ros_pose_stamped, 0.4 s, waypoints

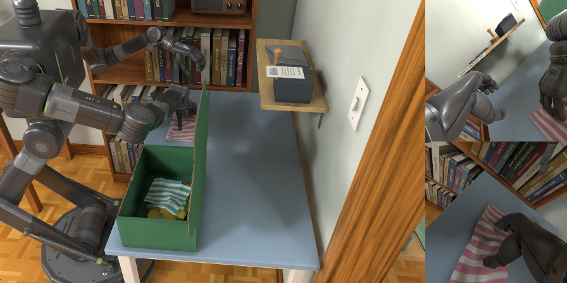R 410 214 781, -1 0 -100, 18 98 0, 82, tips 15 -2 124, 21 95 126, 4 95 125, -13 96 122, -28 97 106. L 454 354 951, 43 -19 -88, -80 36 -47, 50, tips 15 -14 124, 21 -79 126, 4 -79 125, -13 -80 122, -28 -82 109. Base. Camera 526 -984 1623, 1 78 -62, 100 0 1
right_pose: {position: {x: 0.4100, y: 0.2143, z: 0.7810}, orientation: {x: -0.090, y: -0.996, z: 0.002, w: 0.002}}
right_gripper: {position: 0.0818}
right_thumb: {thumb_x: 0.0151, thumb_y: -0.0019, thumb_z: 0.1244}
right_index: {index_x: 0.0211, index_y: 0.0947, index_z: 0.1259}
right_middle: {middle_x: 0.0037, middle_y: 0.0951, middle_z: 0.1254}
right_ring: {ring_x: -0.0128, ring_y: 0.0961, ring_z: 0.1219}
right_little: {little_x: -0.0277, little_y: 0.0967, little_z: 0.1063}
left_pose: {position: {x: 0.4538, y: 0.3538, z: 0.9506}, orientation: {x: -0.527, y: 0.814, z: -0.204, w: 0.133}}
left_gripper: {position: 0.0499}
left_thumb: {thumb_x: 0.0148, thumb_y: -0.0144, thumb_z: 0.1242}
left_index: {index_x: 0.0211, index_y: -0.0791, index_z: 0.1256}
left_middle: {middle_x: 0.0038, middle_y: -0.0795, middle_z: 0.1254}
left_ring: {ring_x: -0.0125, ring_y: -0.0801, ring_z: 0.1219}
left_little: {little_x: -0.0278, little_y: -0.0817, little_z: 0.1093}
base: {forward: 0.0000, left: 0.0000, turn_left: 0.000}

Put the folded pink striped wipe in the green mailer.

right_pose: {position: {x: 0.4097, y: 0.2147, z: 0.7741}, orientation: {x: -0.089, y: -0.996, z: 0.002, w: 0.002}}
right_gripper: {position: 0.0821}
right_thumb: {thumb_x: 0.0152, thumb_y: -0.0021, thumb_z: 0.1244}
right_index: {index_x: 0.0210, index_y: 0.0949, index_z: 0.1258}
right_middle: {middle_x: 0.0037, middle_y: 0.0953, middle_z: 0.1254}
right_ring: {ring_x: -0.0128, ring_y: 0.0963, ring_z: 0.1218}
right_little: {little_x: -0.0276, little_y: 0.0967, little_z: 0.1064}
left_pose: {position: {x: 0.4538, y: 0.3539, z: 0.9506}, orientation: {x: -0.527, y: 0.814, z: -0.204, w: 0.133}}
left_gripper: {position: 0.0498}
left_thumb: {thumb_x: 0.0149, thumb_y: -0.0142, thumb_z: 0.1243}
left_index: {index_x: 0.0210, index_y: -0.0789, index_z: 0.1256}
left_middle: {middle_x: 0.0038, middle_y: -0.0798, middle_z: 0.1254}
left_ring: {ring_x: -0.0125, ring_y: -0.0803, ring_z: 0.1220}
left_little: {little_x: -0.0278, little_y: -0.0819, little_z: 0.1093}
